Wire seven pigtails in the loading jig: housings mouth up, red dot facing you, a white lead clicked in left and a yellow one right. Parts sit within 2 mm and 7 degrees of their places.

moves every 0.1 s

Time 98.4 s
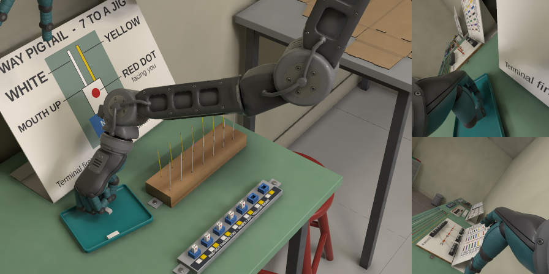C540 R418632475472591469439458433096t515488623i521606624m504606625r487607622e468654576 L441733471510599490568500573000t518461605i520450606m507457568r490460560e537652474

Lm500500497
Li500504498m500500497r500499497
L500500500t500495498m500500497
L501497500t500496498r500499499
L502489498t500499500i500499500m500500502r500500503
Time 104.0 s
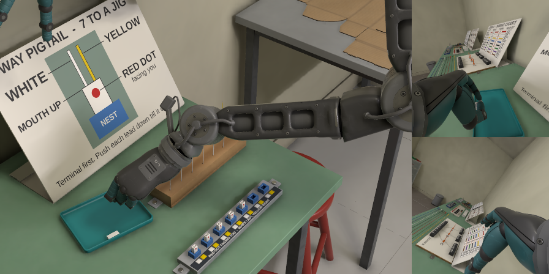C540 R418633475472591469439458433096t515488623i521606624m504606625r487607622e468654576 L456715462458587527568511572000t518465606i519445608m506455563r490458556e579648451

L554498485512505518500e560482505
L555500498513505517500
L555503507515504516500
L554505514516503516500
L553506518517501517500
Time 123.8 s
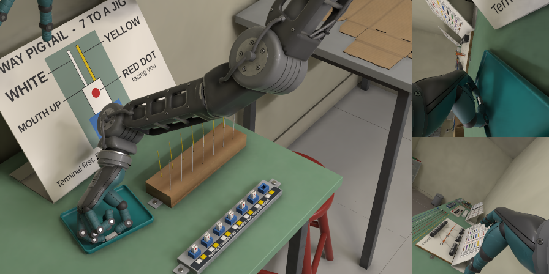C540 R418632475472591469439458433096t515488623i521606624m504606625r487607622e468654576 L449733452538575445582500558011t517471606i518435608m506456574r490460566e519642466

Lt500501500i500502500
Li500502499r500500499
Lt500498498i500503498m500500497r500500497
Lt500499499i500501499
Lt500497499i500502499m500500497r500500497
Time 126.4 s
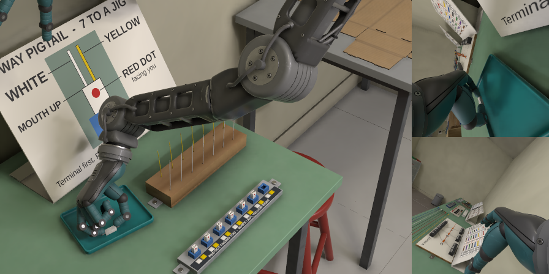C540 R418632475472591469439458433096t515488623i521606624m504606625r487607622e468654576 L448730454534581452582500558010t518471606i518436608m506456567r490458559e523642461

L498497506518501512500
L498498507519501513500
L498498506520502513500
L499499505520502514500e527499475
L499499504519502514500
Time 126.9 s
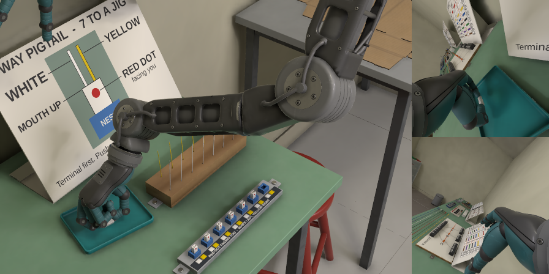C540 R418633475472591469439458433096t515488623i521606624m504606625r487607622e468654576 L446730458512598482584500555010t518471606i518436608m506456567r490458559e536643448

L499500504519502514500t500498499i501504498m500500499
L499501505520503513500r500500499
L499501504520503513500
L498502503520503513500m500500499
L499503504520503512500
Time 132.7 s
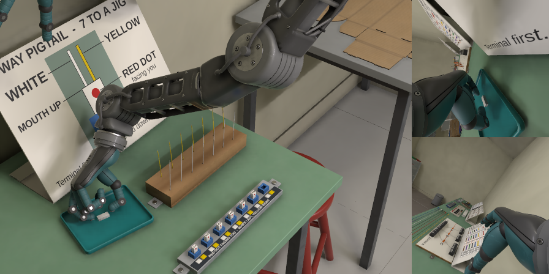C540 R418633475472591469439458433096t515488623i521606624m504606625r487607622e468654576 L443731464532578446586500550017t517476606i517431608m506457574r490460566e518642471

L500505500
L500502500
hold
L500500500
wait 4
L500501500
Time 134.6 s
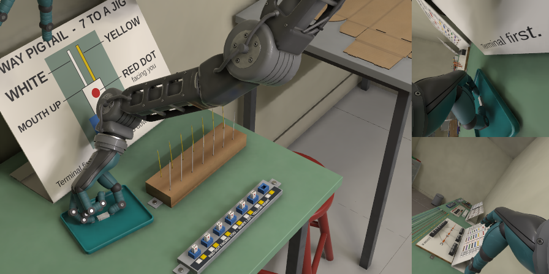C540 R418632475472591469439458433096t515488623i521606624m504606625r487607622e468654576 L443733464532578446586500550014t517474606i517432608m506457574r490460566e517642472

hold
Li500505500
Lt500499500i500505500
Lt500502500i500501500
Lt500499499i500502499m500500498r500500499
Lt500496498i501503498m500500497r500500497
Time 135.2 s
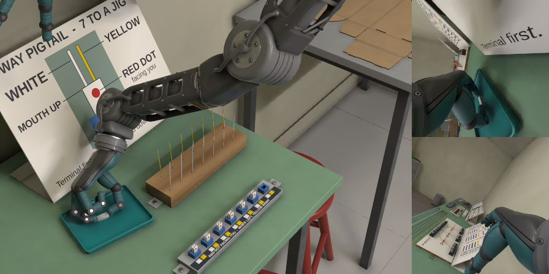C540 R418633475472591469439458433096t515488623i521606624m504606625r487607622e468654576 L443733464532578446586500550010t517472606i518437608m506457573r490460566e517642472

Lm500500497
Lt501494498i501506498m500500497r500500497
Lt501496499m500500497r500500497
Lt500498499i500503499m500500497
Lm500500497r500500497
Lm500500497r500499498
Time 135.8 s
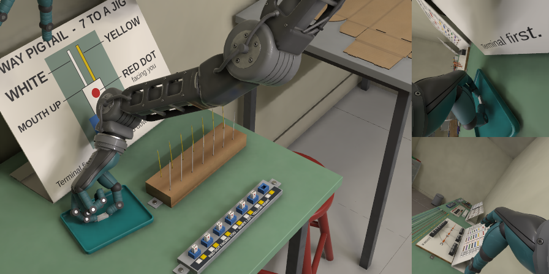C540 R418632475472591469439458433096t515488623i521606624m504606625r487607622e468654576 L443733464532578446586500550009t517470606i518436608m506457568r490460560e517642472

Li501504499m500499498
hold
L500497500
L500494500502500502500
L501494499508500505500
L501496498513500508500
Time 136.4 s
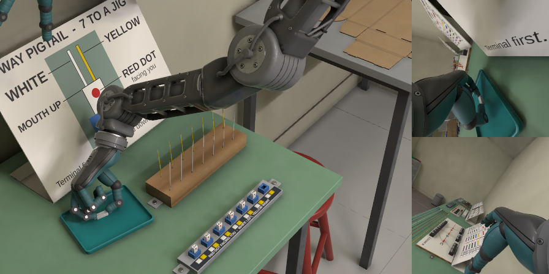C540 R418632475472591469439458433096t515488623i521606624m504606625r487607622e468654576 L443731464529581449586500550009t517470606i518437608m506456566r490459559e520643467

L502498497517500510500i500504498
L502499498519500511500
L502499498520500512500
L502499498519500512500t501498499i501505498e527500473
L502499498519500512500i501504498r500499499
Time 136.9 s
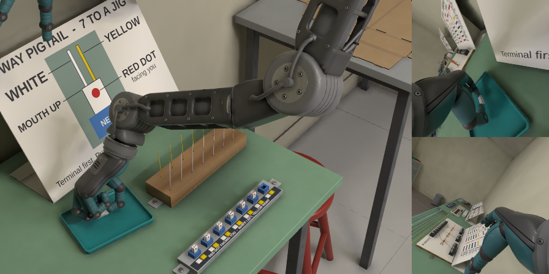C540 R418632475472591469439458433096t515488623i521606624m504606625r487607622e468654576 L443731464513597478586500550009t518470606i518437608m506456566r490459559e533644452

L501499497520500512500
L502500497520500512500t499498499
L502501497520500512500
L502501498520500512500t499497498i500505498e522497486
L502501497520500513500i501504498
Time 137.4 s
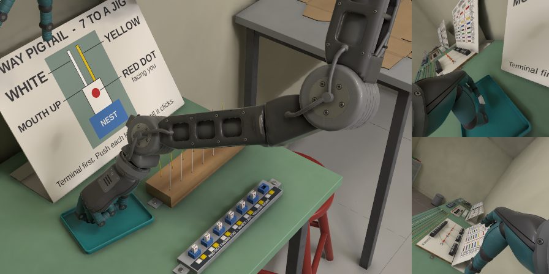C540 R418632475472591469439458433096t515488623i521606624m504606625r487607622e468654576 L443732465493599513587500550009t518471607i518437608m506456566r490458558e545644443

L501501497520500513500m500500499
L502503498520500512500
L502503498517500510500t500498499i500503499
L501503498514500509500m500500501
L501504498509500506500r500500501
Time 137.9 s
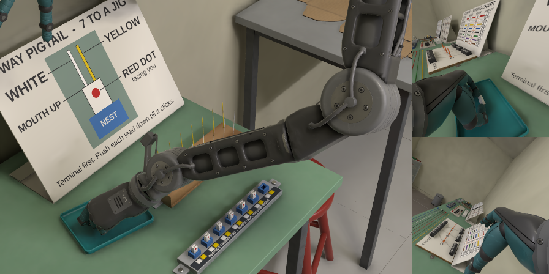C540 R418633475472591469439458433096t515488623i521606624m504606625r487607622e468654576 L443732464475587542587500550009t518471607i518437608m506456565r490458558e552643440

L500505500
Lr500501501
hold
hold
hold
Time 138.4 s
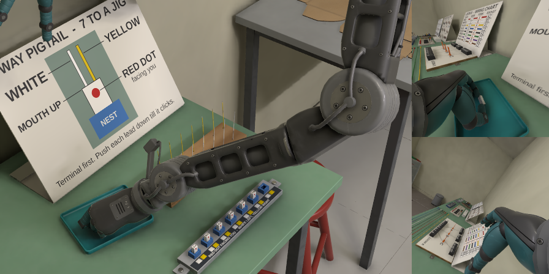C540 R418632475472591469439458433096t515488623i521606624m504606625r487607622e468654576 L443733465473585545587501550009t518471607i518437608m506456566r490459559e551643441

hold
hold
L501501500
hold
L500502500
hold
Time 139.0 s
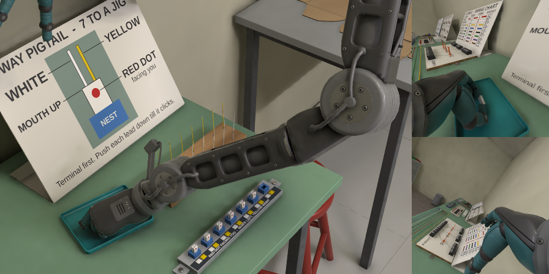C540 R418632475472591469439458433096t515488623i521606624m504606625r487607622e468654576 L444734465473585545587501550009t518471607i518437608m506456566r490459559e552644441

L500501500
L501501499
hold
L501501498
L501501498
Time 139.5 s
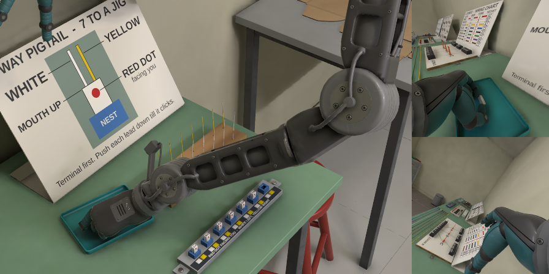C540 R418632475472591469439458433096t515488623i521606624m504606625r487607622e468654576 L444734464473585545587501550009t518471607i518437608m506456566r490459559e551644441

L501501498
hold
hold
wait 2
L501501499
L501501498
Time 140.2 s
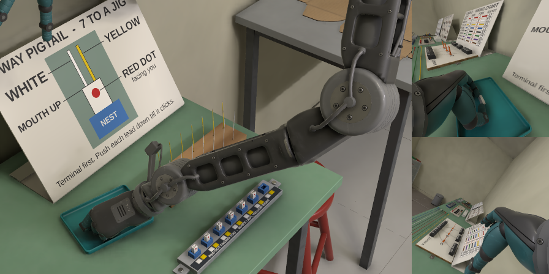C540 R418632475472591469439458433096t515488623i521606624m504606625r487607622e468654576 L444734464473585545587501550009t518471607i518437608m506456566r490459559e551643441

L502501498
L502501498t499497498i501504499
Lm500500499r500499499
L501501499t499496497i501505498m500500498r500499498
Li501506498
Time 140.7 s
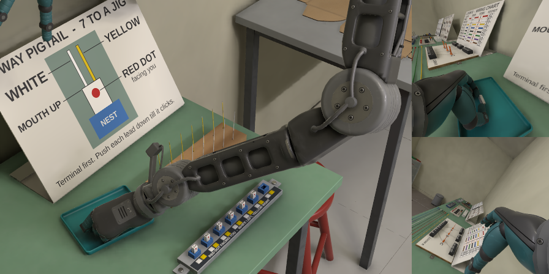C540 R418632475472591469439458433096t515488623i521606624m504606625r487607622e468654576 L444734463473585545587501550009t518470606i518437608m506456565r490458558e552643440

Lt499495497m500500498r500499498
Li501507497
hold
Lm500499499r500500499
hold
Lt499496498i501505498
Lt499499499i500502499m500501500
Lt500501500i500499500m500501501r500500501
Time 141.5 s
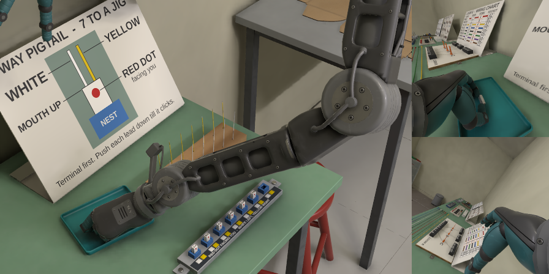C540 R418632475472591469439458433096t515488623i521606624m504606625r487607622e468654576 L445734463473585545587501550010t518470606i518437608m506455563r490457556e552643440

Lt500504500i500497500
Lt500506501i500495500
Lt499506501i499494500m500501505r500502504
Lt498505500i498494500m500500506r500501505
L500500501t498504500i499497500m500500506r500501505
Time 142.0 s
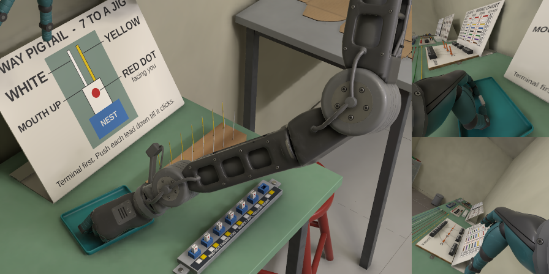C540 R418632475472591469439458433096t515488623i521606624m504606625r487607622e468654576 L444734463473585545587501550018t518476606i517430607m506456568r490459560e552643440

Lt498503500i500499500m500500506r500501505
Lm500500505r500501505
Lt499498500i500502500m500500503r500501503
Lt500497500m500500498r500500498
Li500503499
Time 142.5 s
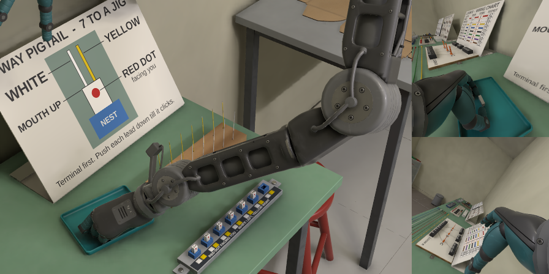C540 R418632475472591469439458433096t515488623i521606624m504606625r487607622e468654576 L445734463474585545587500550018t517477606i517431607m506456573r490460565e552643440

Lt500496499i501503499m500500497
Lt500496499i501503499m500500497r500500497
Lt500501501i500498501m500500503r500500504
Li499497501
hold
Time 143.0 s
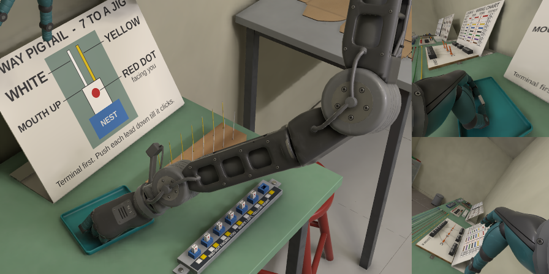C540 R418632475472591469439458433096t515488623i521606624m504606625r487607622e468654576 L445734463473585545587501550015t518474606i517432607m506456573r490460565e552643440

L500496500t499502501r500500501
L500489501
L500486501499504502500
L500491500495512506500
L500497500492519510500
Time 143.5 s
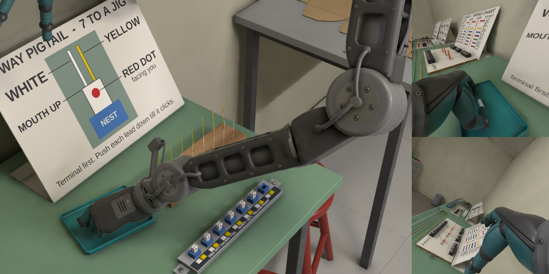C540 R418632475472591469439458433096t515488623i521606624m504606625r487607622e468654576 L445730463474586545590505544018t517476607i517431607m506456574r490460566e553641437

L499498501490523512500
L499498501490524513500
L500498501489524513500
L501499502489524513500
L500499503489524513500
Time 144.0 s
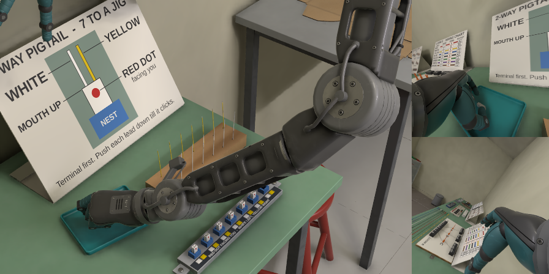C540 R418632475472591469439458433096t515488623i521606624m504606625r487607622e468654576 L444730464472587540595530501018t517476607i517430607m506456574r490460566e547637434

L499498502490525513500
L499498502490525513500
L500498501490524512500
L500498502489524512500
L500498502489524513500
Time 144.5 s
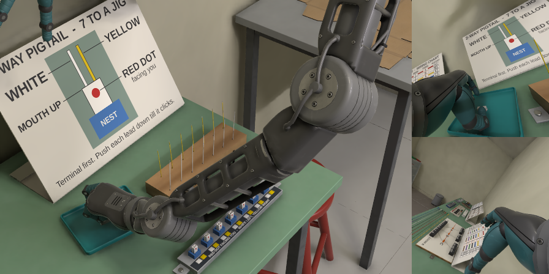C540 R418633475472591469439458433096t515488623i521606624m504606625r487607622e468654576 L444729465469588537577546456018t517476607i517430607m506456574r490460566e539636435

L499498502490524513500
L500499502490524512500
L500499502489524512500
L499499501489524513500
L500499501489524513500
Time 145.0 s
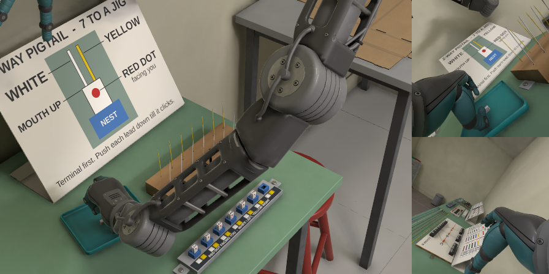C540 R418632475472591469439458433096t515488623i521606624m504606625r487607622e468654576 L444728465464586535539548422018t517476607i517430607m506456574r490460566e528634440

L499499502489525512500
L500499501489525512500
L499498502489524512500
L500499502489524513500
L501498502489524513500
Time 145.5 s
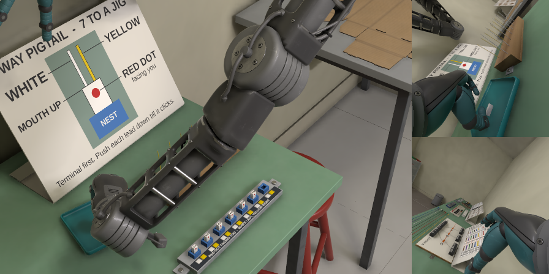C540 R418632475472591469439458433096t515488623i521606624m504606625r487607622e468654576 L444727466460584535492535407018t517476607i517430607m506456574r490460566e515632450

L500498503489524512500
L500498501489524512500e482494518
L500499501489524512500
L499499502490523512500
L500499500491521510500
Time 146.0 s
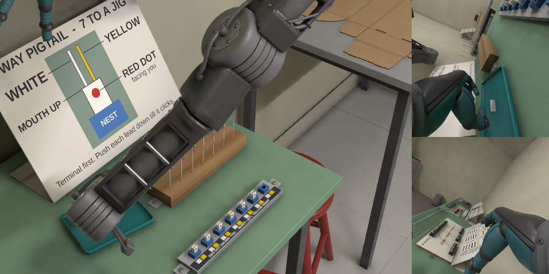C540 R418633476472591469439458433096t515488623i521606624m504606625r487607622e468654576 L443726467456582538448512415018t517476607i517430607m506456574r490460566e508629456

L500500500493516508500
L499500501495510505500
L500500500497505503500
hold
hold
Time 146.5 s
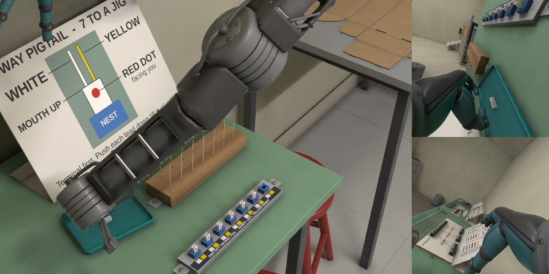C540 R418632475472591469439458433096t515488623i521606624m504606625r487607622e468654576 L443726467456581539434500425018t517476607i517430607m506456574r490460566e509627452

hold
hold
hold
hold
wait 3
L500500499499494496500
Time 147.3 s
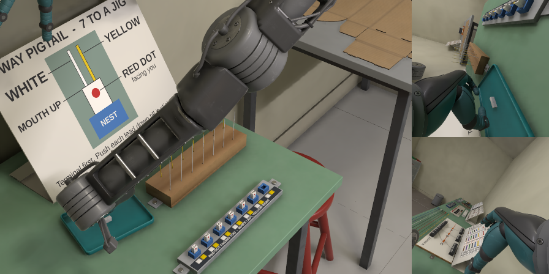C540 R418632475472591469439458433096t515488623i521606624m504606625r487607622e468654576 L443726467456581539434500425018t517476607i517430607m506456574r490460566e509627452

L499499498497486491500
L499498496495479487500e516494471
L498498496495475485500e515493474
L498498497495473484500e511492478
L498498497494473483500
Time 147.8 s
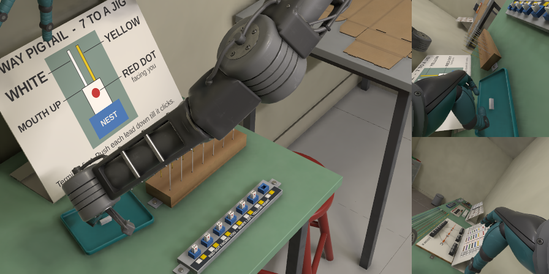C540 R418633475472591469439458433096t515488623i521606624m504606625r487607622e468654576 L443726465464592518465504407018t517476607i517430607m506456574r490460566e514624440

L498498496494473483500
L497498496495472484500
L498499496498471488500
L498500497500469492500
L500501497501468495500
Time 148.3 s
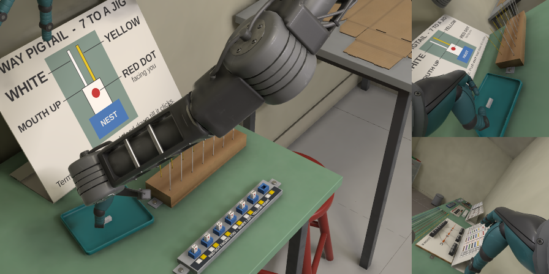C540 R418632475472591469439458433096t515488623i521606624m504606625r487607622e468654576 L442726462483599498515501401018t517476607i517430607m506456574r490460566e516619433

L499500498502468496500
L499500498502468496500
L499500498502468496500
L499499499501468497500
L500500499500468497500
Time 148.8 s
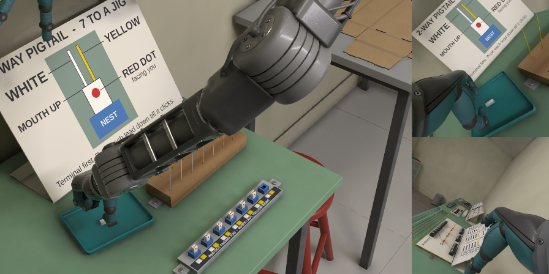C540 R418633475472591469439458433096t515488623i521606624m504606625r487607622e468654576 L442726461492600494566501425018t517476607i517430607m506456574r490460566e518613427

L501500500498470499500
L501500500496472501500e466468513
L501500499494472502500e475479513
L502500499493471502500e485493511
L503501500492470501500e496505507
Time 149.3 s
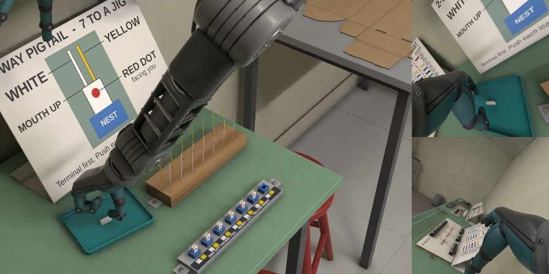C540 R418633475472591469439458433096t515488623i521606624m504606625r487607622e468654576 L442725461496599485594499467018t517476607i517430607m506456574r490460566e506601431

L503501501492469501500e505517504
L502501503491469500500e509526505
L502501503489470499500e510532510
L502501503487471497500e509537517
L502501502485472495500e507540526
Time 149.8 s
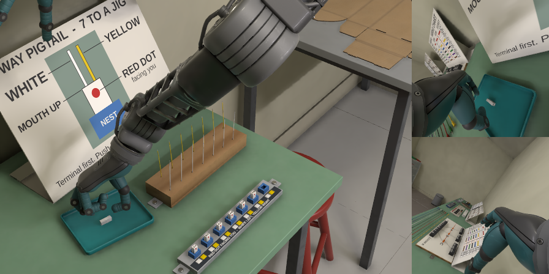C540 R418632475472591469439458433096t515488623i521606624m504606625r487607622e468654576 L444726461508595469598498520018t517476607i517430607m506456574r490460566e510614435

L503502502484473494500e504540535
L503502502483473493500
L502502502485476494500
L500501502488482495500e493519540
L500501500492488497500
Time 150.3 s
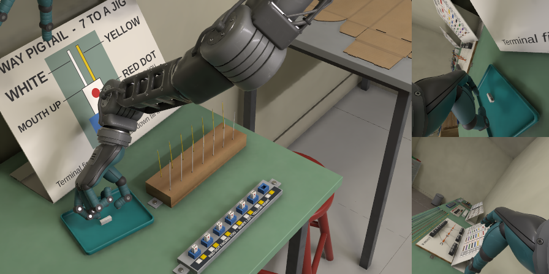C540 R418633475472591469439458433096t515488623i521606624m504606625r487607622e468654576 L447726461534583456580498559018t517476607i517430607m506456574r490460566e508628455

L501501500
L499499500
hold
hold
hold
hold
